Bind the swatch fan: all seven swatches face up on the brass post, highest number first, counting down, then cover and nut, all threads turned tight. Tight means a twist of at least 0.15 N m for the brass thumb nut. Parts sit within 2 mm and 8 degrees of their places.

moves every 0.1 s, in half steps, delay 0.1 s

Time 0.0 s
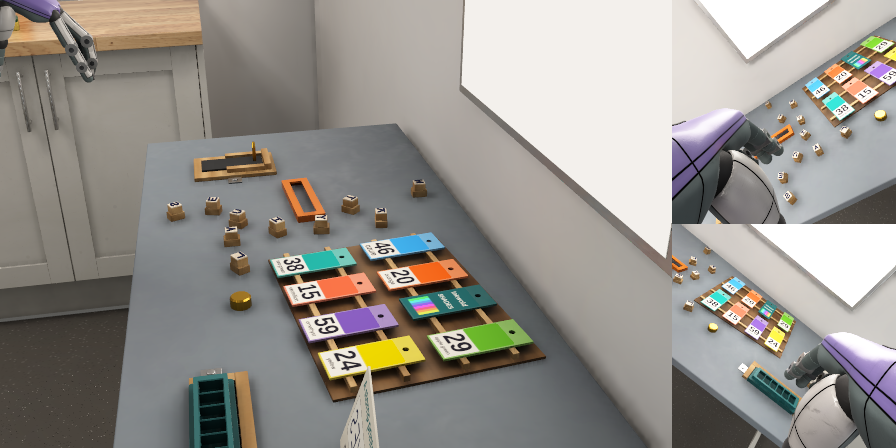C526 R403562401500600500596500527096t515488623i521606624m504606625r487607622e415516328 L399565499500600500404500473096t515512623i521394624m504394625r487393622e324568508

hold
B500501498
B500503494
B500505487
B500508480
B500510474
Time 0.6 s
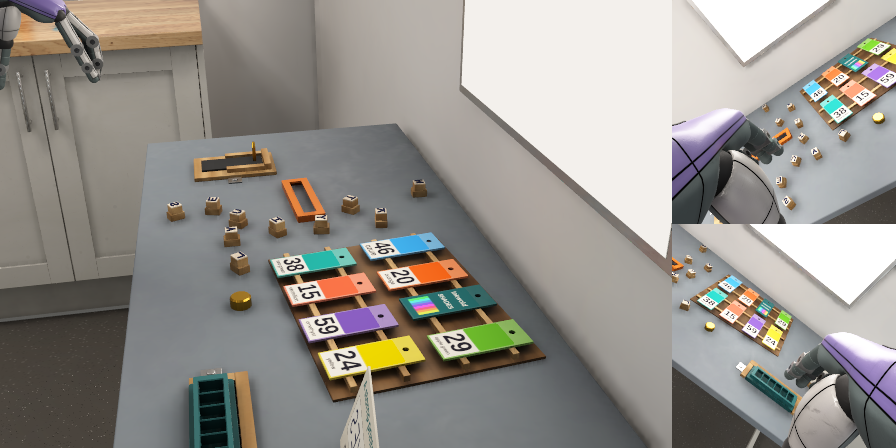C526 R404562400500600500597500524096t515488623i521606624m504606625r487607622e413516326 L403565498500600500403500476096t515512623i521394624m504394625r487393622e328568510

B501513468
B501516462
B501518456
B501519452
B501522446
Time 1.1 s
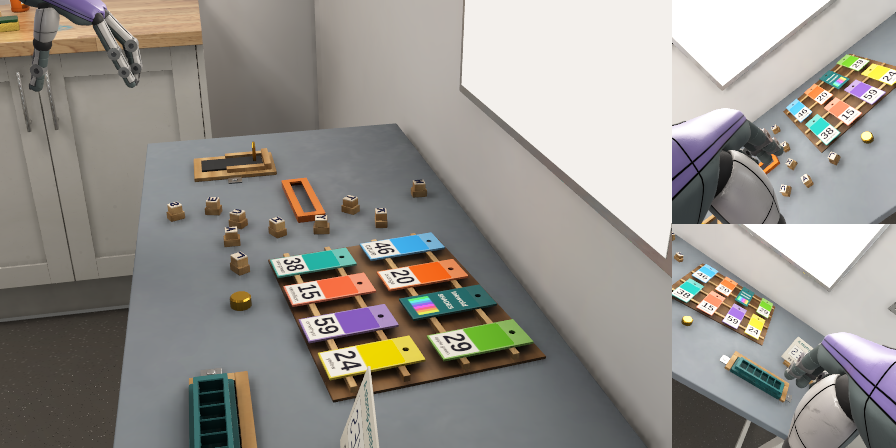C526 R404562395500600500600500508096t515488623i521606624m504606625r487607622e402516321 L418565492500600500400500491096t515512623i521394624m504394625r487393622e347568516

B501524441
B502526437
B502527433
B502528429
B502530425
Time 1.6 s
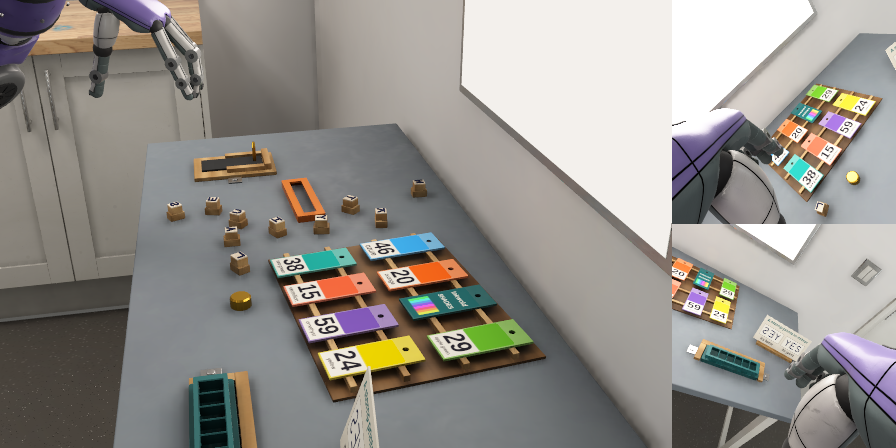C526 R403562388500600500599500484096t515488623i521606624m504606625r487607622e383516316 L441565478500600500401500516096t515512623i521394624m504394625r487393622e377568518

B503532422
B503533420
B503533419
B503533418
B503533417
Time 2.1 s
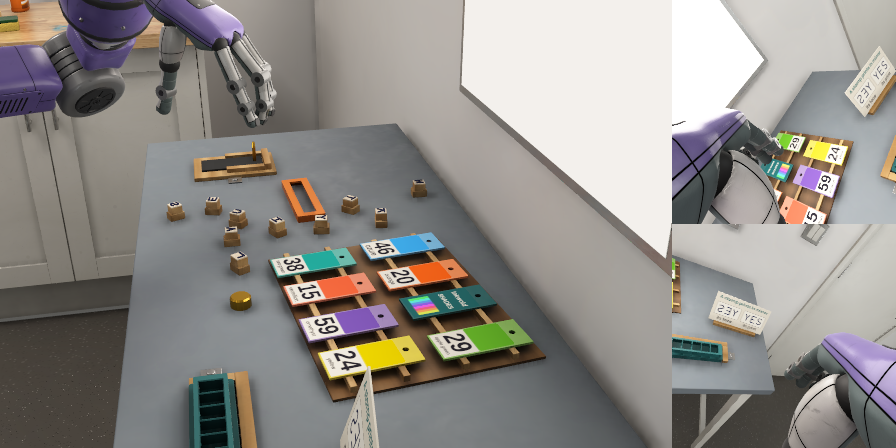C526 R400562379500600500589500454096t515488623i521606624m504606625r487607622e359516317 L464565454500600500411500545096t515512623i521394624m504394625r487393622e415568511

B503533417
B503533418
B503534416
B502532419
B502532421
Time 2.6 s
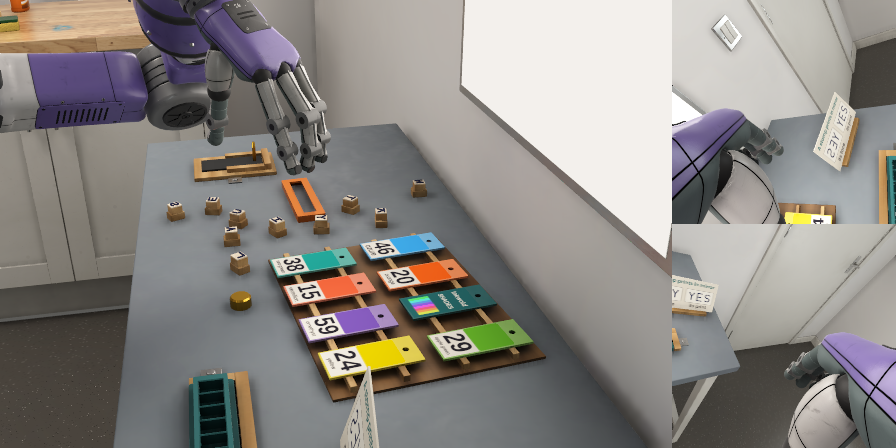C526 R394562371500600500570500429096t515488623i521606624m504606625r487607622e335516325 L478565422500600500430500571096t515512623i521394624m504394625r487393622e450568492

B502531423
B502530427
B502529428
B502527432
B502526435
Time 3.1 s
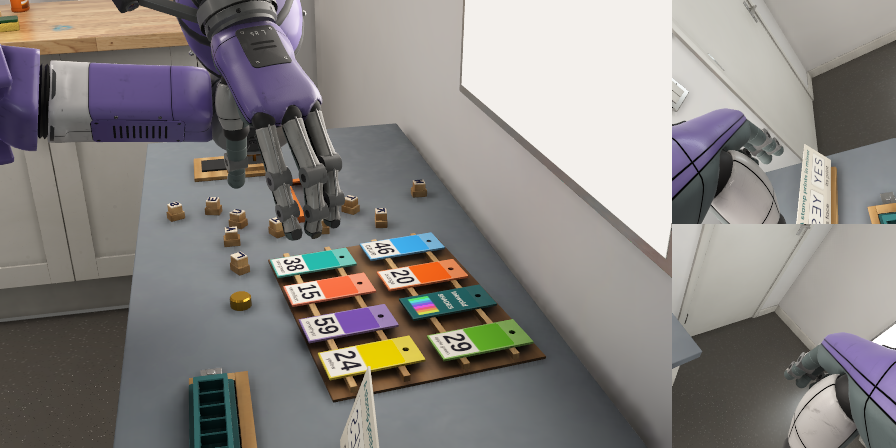C526 R386562367500600500547500412096t515488623i521606624m504606625r487607622e317516339 L481565392500600500452500588096t515512623i521394624m504394625r487393622e474568467

B502524440
B502522445
B501520451
B501518457
B500516461
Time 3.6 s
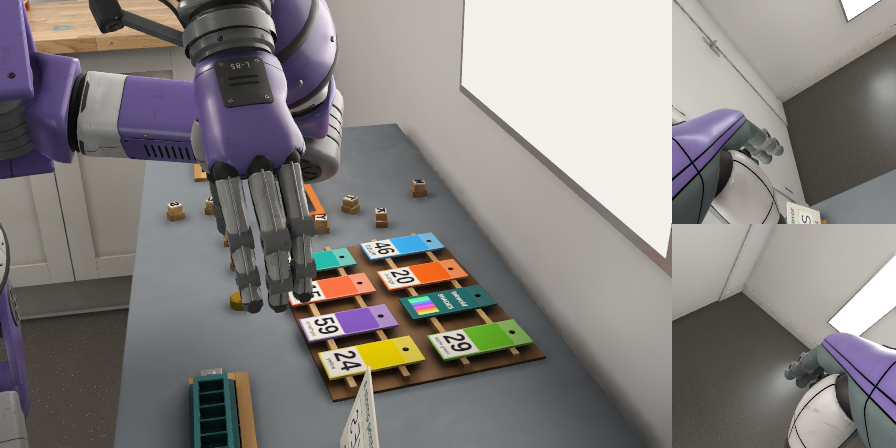C526 R380562364500600500528500404096t515488623i521606624m504606625r487607622e307516351 L478565370500600500471500596096t515512623i521394624m504394625r487393622e486568445

B500514466
B500511473
B501508480
B500505486
B500503492
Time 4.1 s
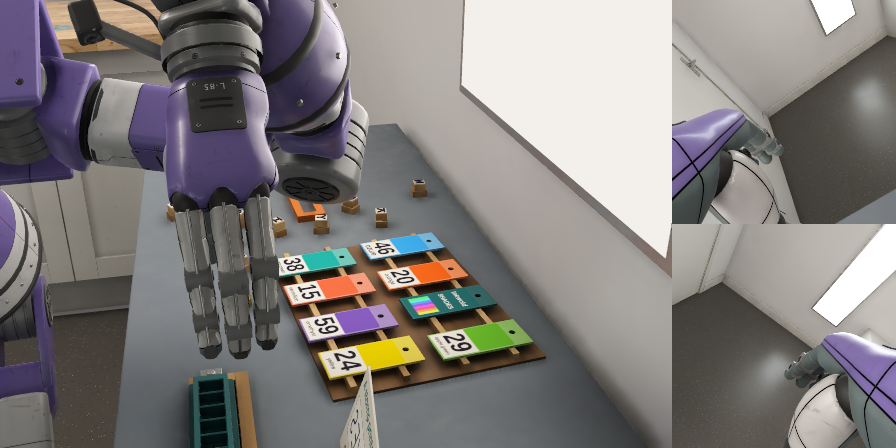C526 R377562364500600500519500402096t515488623i521606624m504606625r487607622e303516358 L476565360500600500481500598096t515512623i521394624m504394625r487393622e491568434

hold
hold
hold
hold
hold
hold
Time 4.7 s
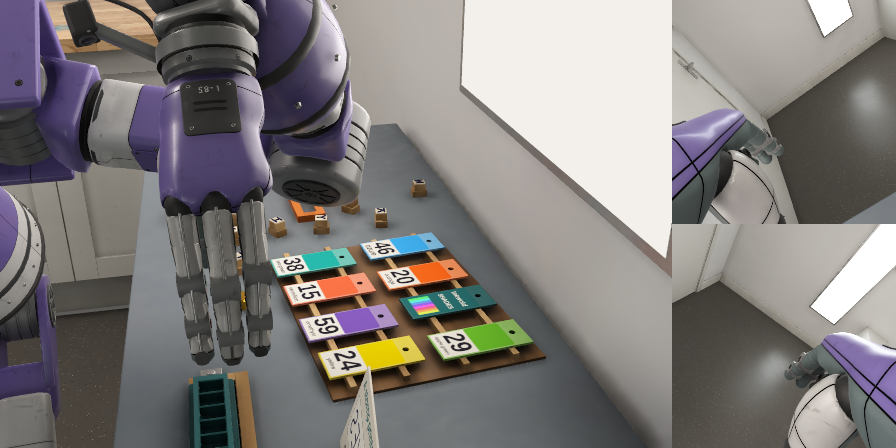C526 R377562364500600500519500402096t515488623i521606624m504606625r487607622e303516358 L475565359500600500481500598096t515512623i521394624m504394625r487393622e491568433

Lr500501500
Li501500500m501500500r500518501
Li502500500r501547490
Li502500500m502500500r502562461
Lr502543450
Lr502516458
